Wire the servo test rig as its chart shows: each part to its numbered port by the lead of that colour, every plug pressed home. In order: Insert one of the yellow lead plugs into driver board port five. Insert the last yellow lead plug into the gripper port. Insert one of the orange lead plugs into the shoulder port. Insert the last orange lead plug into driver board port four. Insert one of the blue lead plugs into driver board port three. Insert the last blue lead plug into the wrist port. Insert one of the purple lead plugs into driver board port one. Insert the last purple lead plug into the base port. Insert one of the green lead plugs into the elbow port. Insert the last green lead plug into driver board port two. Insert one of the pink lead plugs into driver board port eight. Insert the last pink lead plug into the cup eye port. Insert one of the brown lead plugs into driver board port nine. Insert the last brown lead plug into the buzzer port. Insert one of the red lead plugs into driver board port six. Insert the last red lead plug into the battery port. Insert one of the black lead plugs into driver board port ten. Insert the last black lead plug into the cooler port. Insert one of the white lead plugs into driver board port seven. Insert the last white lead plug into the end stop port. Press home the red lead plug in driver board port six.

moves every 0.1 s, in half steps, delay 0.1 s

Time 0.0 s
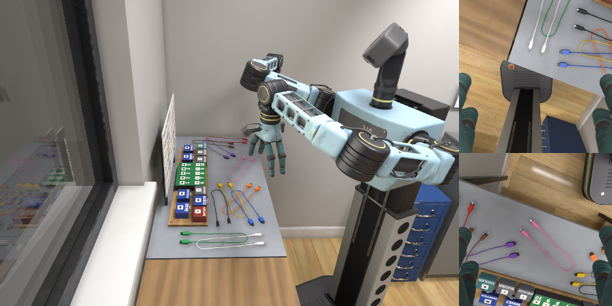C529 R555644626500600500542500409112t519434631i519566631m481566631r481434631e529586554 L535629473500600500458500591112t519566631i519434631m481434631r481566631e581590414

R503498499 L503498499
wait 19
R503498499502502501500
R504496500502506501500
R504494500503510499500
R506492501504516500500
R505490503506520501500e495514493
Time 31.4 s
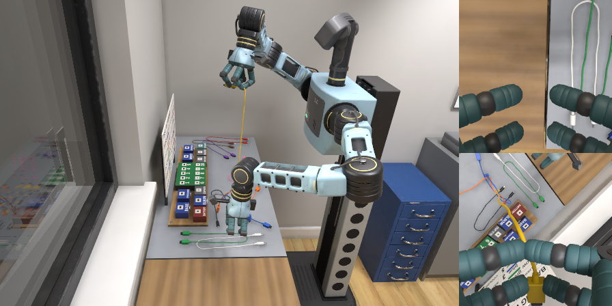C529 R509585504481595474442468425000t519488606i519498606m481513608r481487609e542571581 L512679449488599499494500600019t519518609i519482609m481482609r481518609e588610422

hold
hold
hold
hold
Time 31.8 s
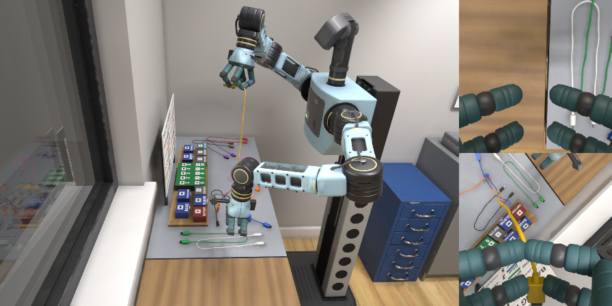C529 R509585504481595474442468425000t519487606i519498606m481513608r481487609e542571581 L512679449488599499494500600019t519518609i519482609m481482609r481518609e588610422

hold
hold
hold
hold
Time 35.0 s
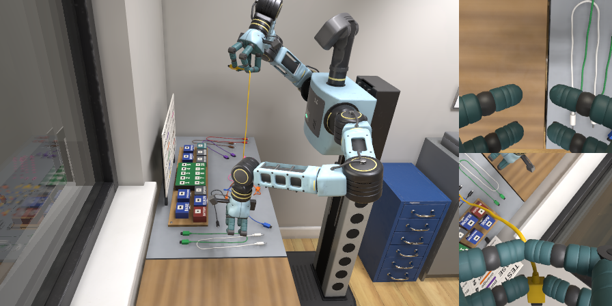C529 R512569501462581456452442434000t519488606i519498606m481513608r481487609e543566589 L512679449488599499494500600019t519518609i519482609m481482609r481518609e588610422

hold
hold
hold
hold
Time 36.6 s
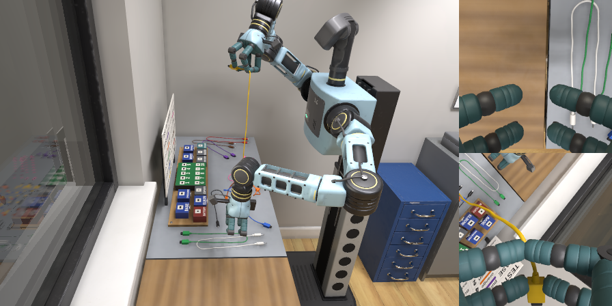C529 R512569501462581456452442434000t519488606i519498606m481513608r481487609e543566589 L512679449488599499495500600019t519518609i519482609m481482609r481518609e590622424

Le502580528
Le500590538
L505500507503502504500t500506500i500494500m500494500r500506500e506584538
L512504521510512512500e528558525
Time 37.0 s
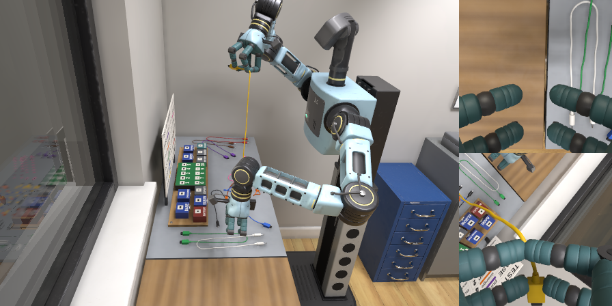C529 R512569501462581456452442434000t519488606i519498606m481513608r481487609e543566589 L511679449488599500495500600019t519518609i519482609m481482609r481518609e591634428

L517508535519520520500e548532510
L519512543524526525500i500497500e562520506
L518512545525526526500
L518512545527526527500
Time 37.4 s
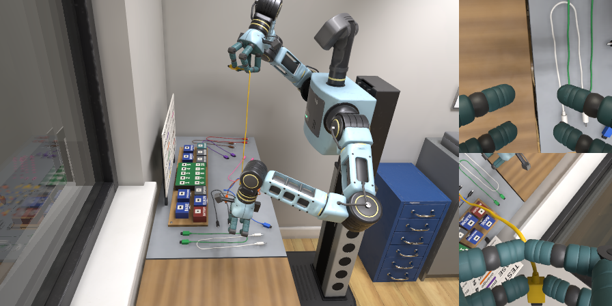C529 R512569501462581456452442434000t519488606i519498606m481513608r481487609e543566589 L513681454479597511505490599031t519524609i519477609m481477609r481523609e598642431

L518512546527526527500
L518512545526526528500
L518512545524526527500
L518512545526526528500
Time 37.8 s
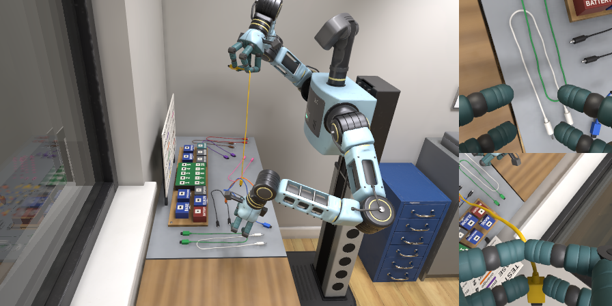C529 R512569501462581456452442434000t519488606i519498606m481513608r481487609e543566589 L516683462467589531524476594032t519524609i519476609m481476609r481524609e609647435

L518512545527526527500
L518512545527526527500
L517514544527526527500
L516514545527526527500
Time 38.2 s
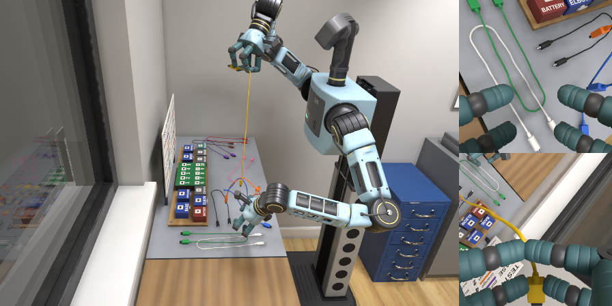C529 R512569501462581456452442434000t519488606i519498606m481513608r481487609e543566589 L519685470459576550543468584032t519524609i519476609m481476609r481524609e617653441

L516514545527528527500
L518512546527528527500e509530540
L518514546527526527500
L518514546525526526500
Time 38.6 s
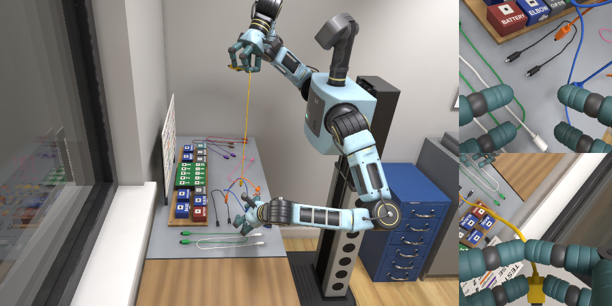C529 R512569501462581456452442434000t519488606i519498606m481513608r481487609e543566589 L521687478458559569562463569032t519524609i519476609m481476609r481524609e621658447

L516514545525526526500
L516514545527528527500
L516514545527526527500
L515514547526526528500
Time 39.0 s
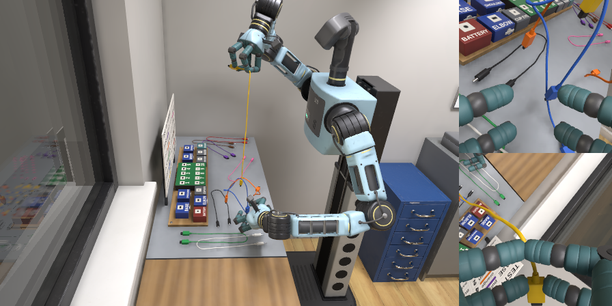C529 R512569501462581456452442434000t519488606i519498606m481513608r481487609e543566589 L525690488464537585580466549032t519524609i519476609m481476609r481524609e619664455

L513512542522524524500
L509506527
L506502512506506505500
hold
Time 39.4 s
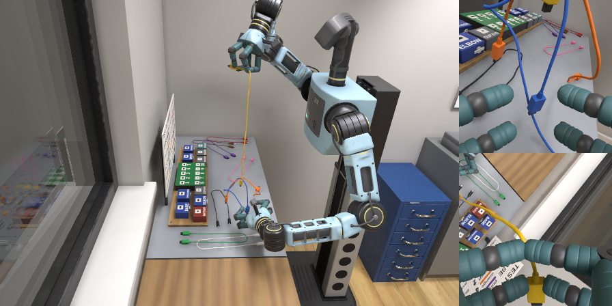C529 R512569501462581456452442434000t519488606i519498606m481513608r481487609e543566589 L526692494471523593589471535032t519524609i519476609m481476609r481524609e617666458

hold
hold
L501498503
hold
L499500511
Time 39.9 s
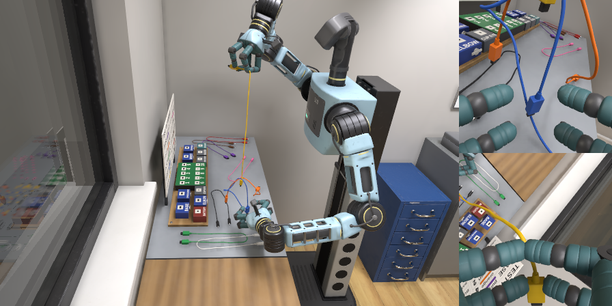C529 R512569501462581456452442434000t519488606i519498606m481513608r481487609e543566589 L527692494471522593589471535032t519524609i519476609m481476609r481524609e617666459

L494504530497502501500
L489508546
L487510549
L490508539
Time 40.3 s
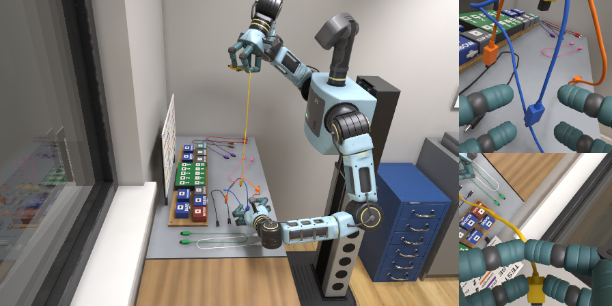C529 R512569501462581456452442434000t519488606i519498606m481513608r481487609e543566589 L525693499472522593590472534032t519524609i519476609m481476609r481524609e616667460

L493504528
L498502517
L500500509
hold
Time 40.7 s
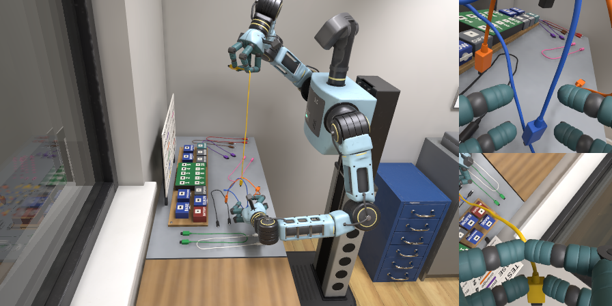C529 R512569501462581456452442434000t519488606i519498606m481513608r481487609e543566589 L524694504472522593590472534032t519524609i519476609m481476609r481524609e614668462

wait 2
Lt500495500i500505500m500505500r500495500
hold
Lt500495500i500505500m500505500r500495500
Lt500495500i500505500m500505500r500495500
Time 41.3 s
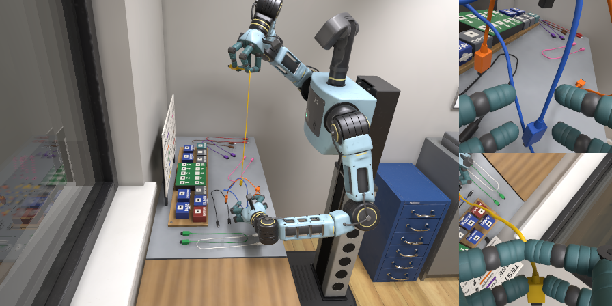C529 R512569501462581456452442434000t519488606i519498606m481513608r481487609e543566589 L524694504471522593590472534024t519520609i519480609m481480609r481520609e614668462

Lt500495500i500505500m500505500r500495500
Lt500495500i500505500m500505500r500495500
Lt500495500i500505500m500505500r500495500
Lt500495500i500505500m500500499r500500499
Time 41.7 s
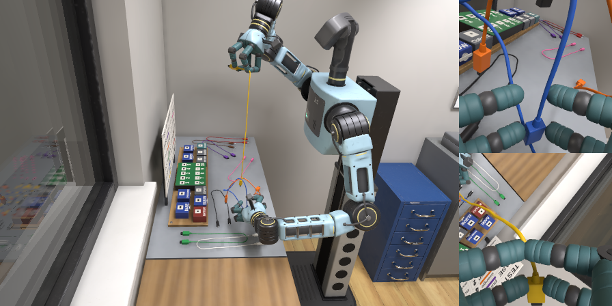C529 R512569501462581456452442434000t519488606i519498606m481513608r481487609e543566589 L524694504471522593590472534014t519515609i519484609m481484609r481516609e614668462

Lt500495500i500505500m500499499r500501499
Lt500495500i500505500
Lt500495500i500505500r500501500
Lt500495500i500505500
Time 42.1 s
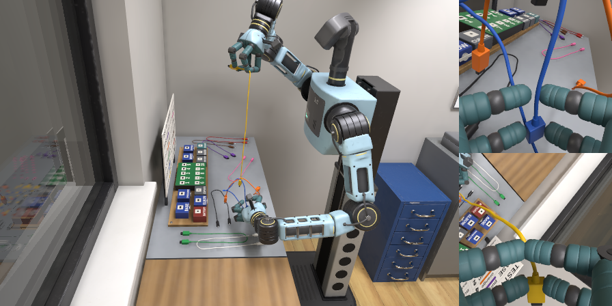C529 R512569501462581456452442434000t519488606i519498606m481513608r481487609e543566589 L524694504471522593590472534003t519509609i519490609m481484609r481516609e614668462

Lt500495500i500505500
Lt500494499i500505499
Lt500497497i500505496m500504498r500496498
Lt500494494i500510492m500509495r500491495
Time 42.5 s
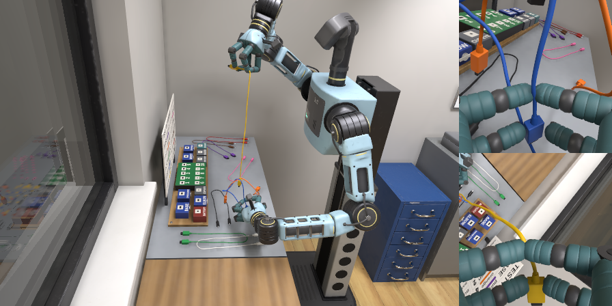C529 R512569501462581456452442434000t519488606i519498606m481513608r481487609e543566589 L524694504471522593590472534000t519506611i519491611m481484609r481516609e614668462

Lt500491492i500514489m500512493r500488493
Li500513490
Lt500492493
hold
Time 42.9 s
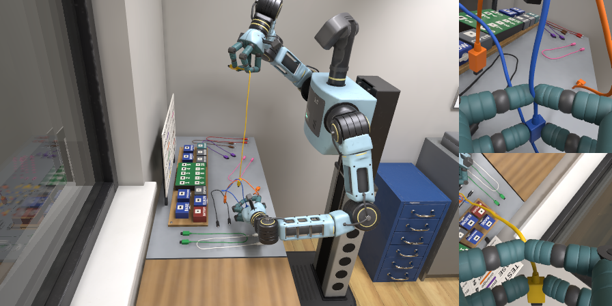C529 R512569501462581456452442434000t519488606i519498606m481513608r481487609e543566589 L524694504471522593590472534000t519505610i519493610m481488607r481513608e614668462

hold
L499488484
L494476466t500492494
L491468454
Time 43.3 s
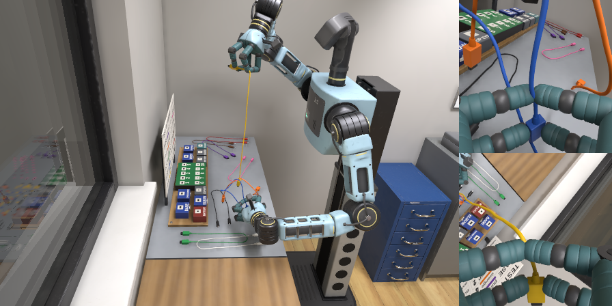C529 R512569501462581456452442434000t519488606i519498606m481513608r481487609e543566589 L523693503471522593590472534000t519505609i519493609m481488607r481513608e614668461

L492468452
L493468450
L492466452
L490466451e482494482
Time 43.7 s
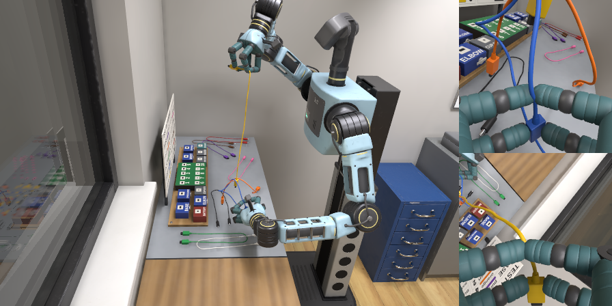C529 R512569500462581456452442434000t519488606i519498606m481513608r481487609e543566589 L522688494471523593590472534000t519505609i519493609m481488607r481513608e612666457

L490466451
L490466451
L493468454
L497478470
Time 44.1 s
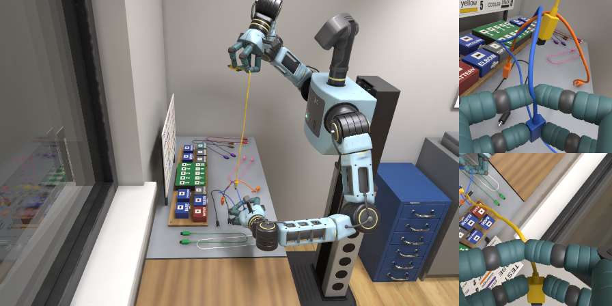C529 R512569501462581456452442434000t519488606i519498606m481513608r481487609e543566589 L520682485471523593590472534000t519505609i519493609m481488607r481513608e610665453

hold
L501496498
hold
hold
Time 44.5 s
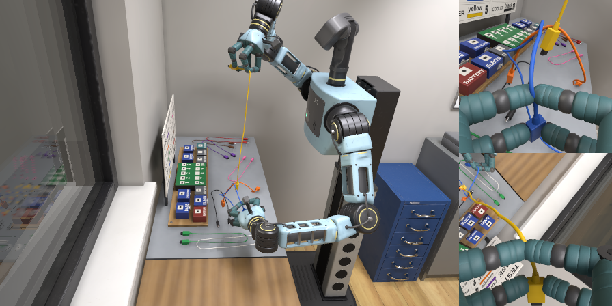C529 R512569501462581456452442434000t519488606i519498606m481513608r481487609e543566589 L519680481471522593590472534000t519505609i519493609m481488607r481513608e608664451

hold
hold
hold
hold
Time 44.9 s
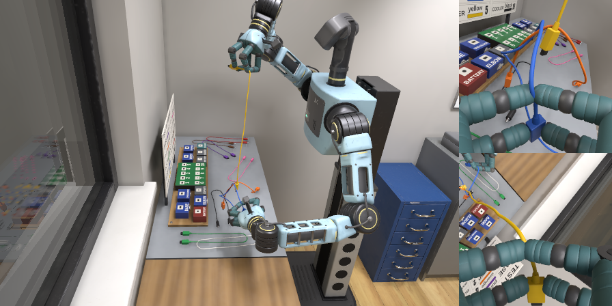C529 R512569501462581456452442434000t519488606i519498606m481513608r481487609e543566589 L519680481471522593590472534000t519505609i519493609m481488607r481513608e608664451

hold
hold
hold
hold
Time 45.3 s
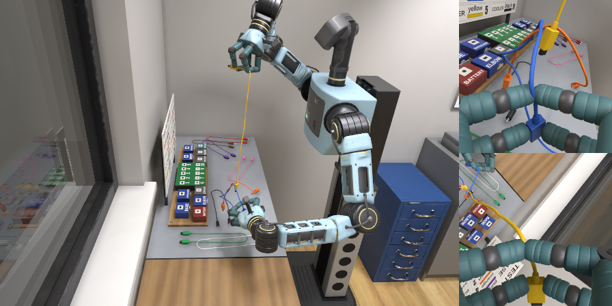C529 R512569501462581456452442434000t519488606i519498606m481513608r481487609e543566589 L519680481471522593590472534000t519505609i519493609m481488607r481513608e608664451

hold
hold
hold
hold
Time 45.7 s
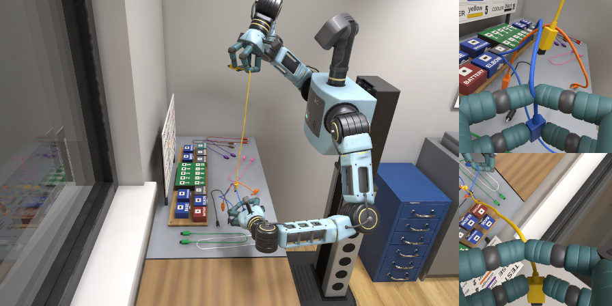C529 R512569501462581456452442434000t519488606i519498606m481513608r481487609e543566589 L519680481471522593590472534000t519505609i519493609m481488607r481513608e608664451

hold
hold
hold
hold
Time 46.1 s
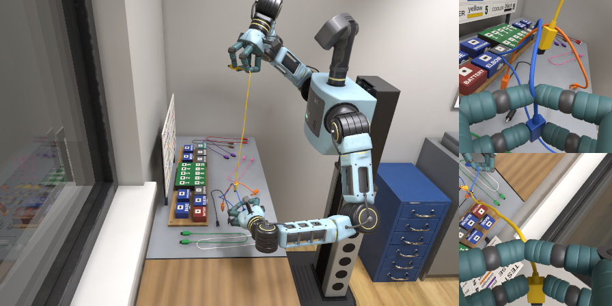C529 R512569501462581456452442434000t519488606i519498606m481513608r481487609e543566589 L519680481471522593590472534000t519505609i519493609m481488607r481513608e608664451

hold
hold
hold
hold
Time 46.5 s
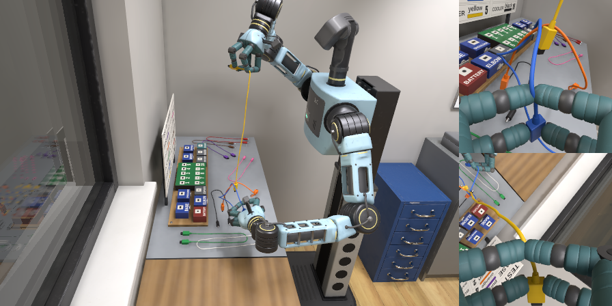C529 R512569501462581456452442434000t519488606i519498606m481513608r481487609e543566589 L519680481471522593590472534000t519505609i519493609m481488607r481513608e608664451

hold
R521500502
R538500500
R552498499
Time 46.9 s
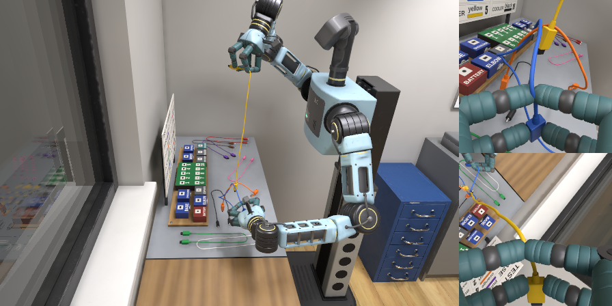C529 R512569500462581456452442434000t519488606i519498606m481513608r481487609e543566589 L519680481471522593590472534000t519505609i519493609m481488607r481513608e608664451

R556498498
R556498498
R556500498
R554500499500500500500e511488501
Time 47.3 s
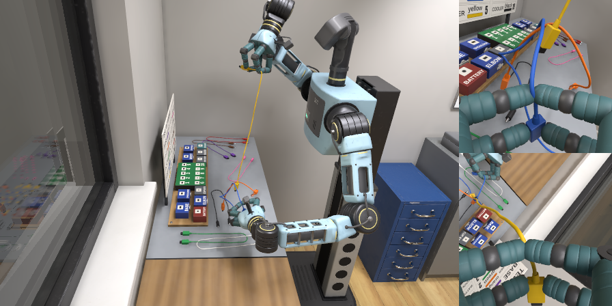C529 R521569500462581456452442435000t519488606i519498606m481513608r481487609e543565589 L519680481471522593590472534000t519505609i519493609m481488607r481513608e608664451

R552500499
R538498500
hold
hold
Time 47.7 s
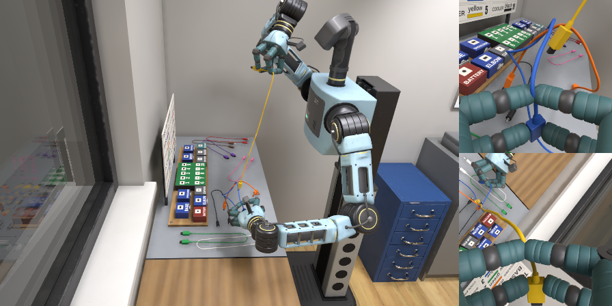C529 R530569499462581456452441435000t519488606i519498606m481513608r481487609e545563590 L519679481471522593590472534000t519505609i519493609m481488607r481513608e608664451

hold
hold
hold
hold
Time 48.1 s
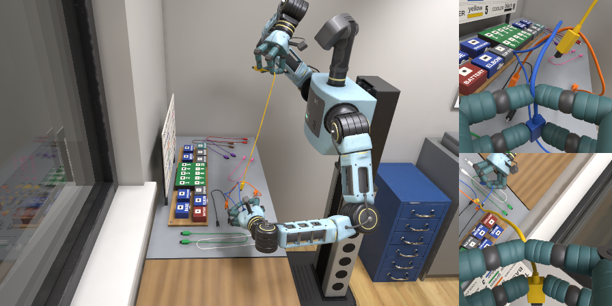C529 R530569499462581456452442434000t519488606i519498606m481513608r481487609e545563589 L519680481471522593590472534000t519505609i519493609m481488607r481513608e608664451

hold
hold
hold
hold
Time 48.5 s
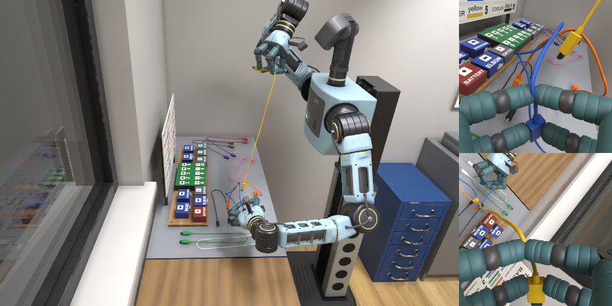C529 R530569499462581456452442434000t519488606i519498606m481513608r481487609e545563589 L519680481471522593590472534000t519505609i519493609m481488607r481513608e608664451

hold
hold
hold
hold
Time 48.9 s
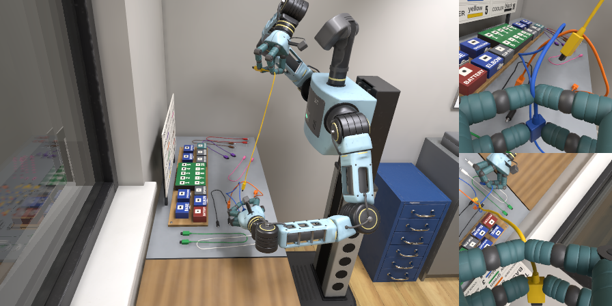C529 R530569499462581456452442434000t519488606i519498606m481513608r481487609e545563589 L519680481471522593590472534000t519505609i519493609m481488607r481513608e608664451

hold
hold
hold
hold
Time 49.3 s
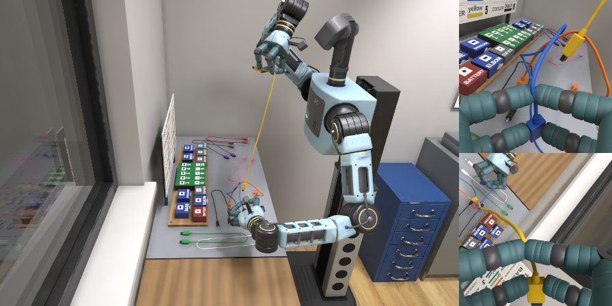C529 R530569499462581456452442434000t519488606i519498606m481513608r481487609e545563589 L519680481471522593590472534000t519505609i519493609m481488607r481513608e608664451

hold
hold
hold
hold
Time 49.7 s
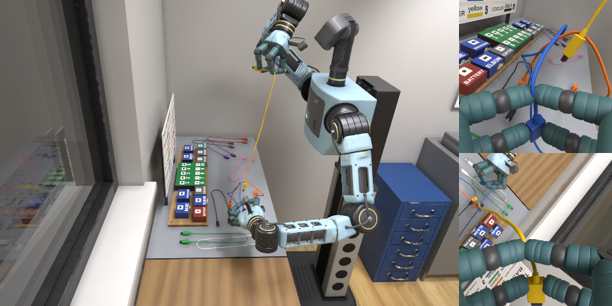C529 R530569499462581456452442434000t519488606i519498606m481513608r481487609e545563589 L519680481471522593590472534000t519505609i519493609m481488607r481513608e608664451

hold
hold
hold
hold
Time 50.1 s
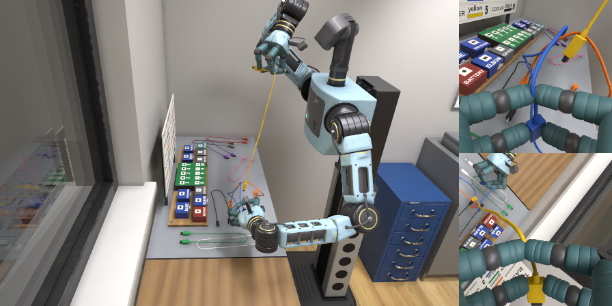C529 R530569499462581456452442434000t519488606i519498606m481513608r481487609e545563589 L519680481471522593590472534000t519505609i519493609m481488607r481513608e608664451

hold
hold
R504518497
R503538488
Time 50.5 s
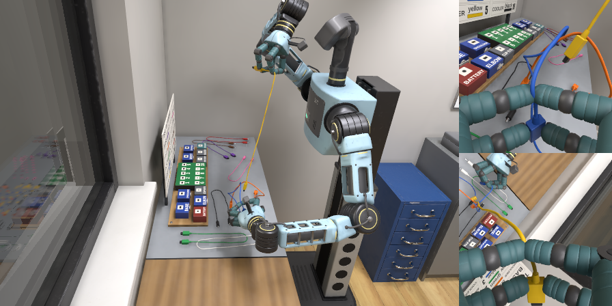C529 R530569499462581456452442434000t519488606i519498606m481513608r481487609e545563589 L519680481471522593590472534000t519505609i519493609m481488607r481513608e608664451

R503552484
R503554484
R503554484
R503554484
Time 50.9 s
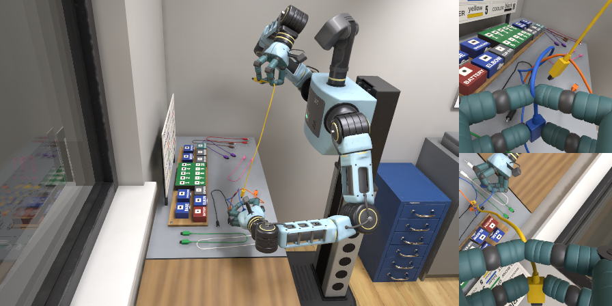C529 R531578496462581456452442434000t519488606i519498606m481513608r481487609e543566589 L519680481471522593590472534000t519505609i519493609m481488607r481513608e608664451

R505554485
R505554485
R503554484e490516493
R503552484e492514494
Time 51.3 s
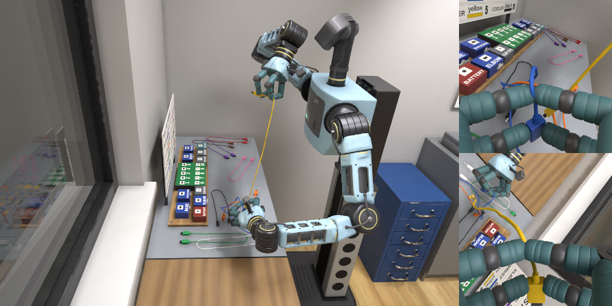C529 R531588492462581456452442434000t519488606i519498606m481513608r481487609e540570588 L519680481471523593590472534000t519505609i519493609m481488607r481513608e608664451

R503534490
R504516497
hold
hold
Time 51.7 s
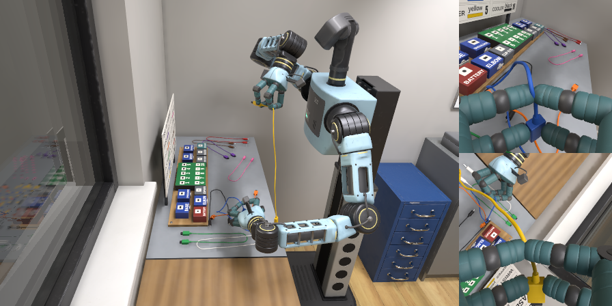C529 R531594490462581456452442435000t519488606i519498606m481513608r481487609e539572587 L519680481471522593590472534000t519505609i519493609m481488607r481513608e608664452

hold
hold
hold
hold
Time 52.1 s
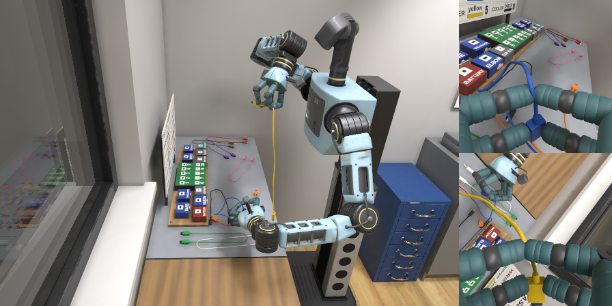C529 R531594490462581456452442434000t519488606i519498606m481513608r481487609e539572587 L519680481471522593590472534000t519505609i519493609m481488607r481513608e608664452

hold
hold
hold
hold
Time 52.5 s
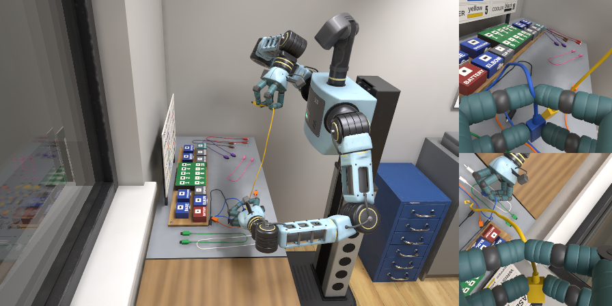C529 R531594490462581456452442434000t519488606i519498606m481513608r481487609e539572587 L519680481471522593590472534000t519505609i519493609m481488607r481513608e608664452

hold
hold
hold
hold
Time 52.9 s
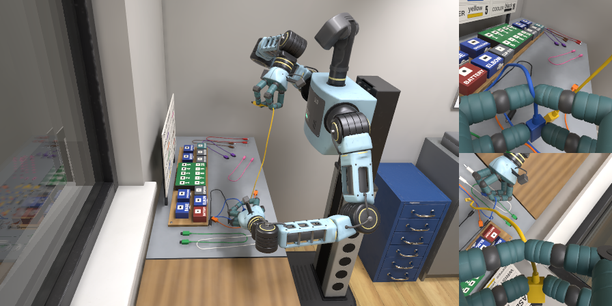C529 R531594490462581456452442434000t519488606i519498606m481513608r481487609e539572587 L519680481471522593590472534000t519505609i519493609m481488607r481513608e608664452

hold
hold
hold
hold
